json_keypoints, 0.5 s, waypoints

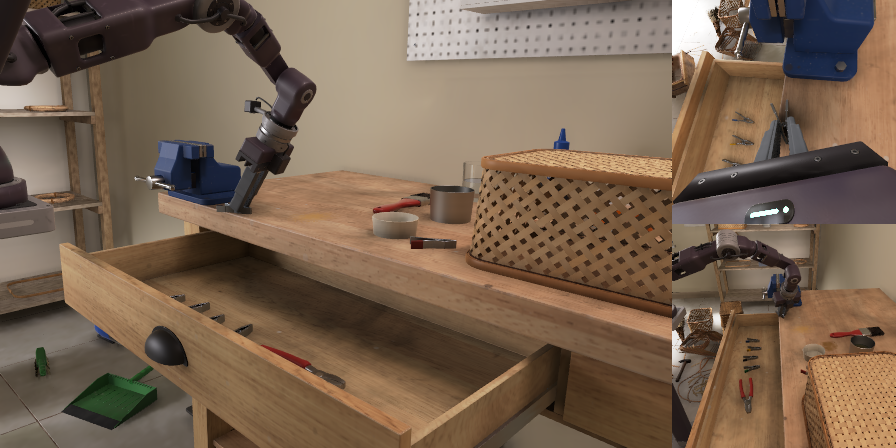R 594 139 900, -17 47 -86, 94 34 0, 14. Camera -33 -751 1118, 69 69 -23, 71 -71 2
{"arm": {"points": [614.0, 82.2, 1003.4, 577.9, 133.3, 899.6, 610.0, 144.9, 899.7]}}

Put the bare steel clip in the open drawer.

{"arm": {"points": [602.3, 82.6, 1039.3, 572.9, 136.2, 935.5, 591.8, 142.9, 935.6]}}
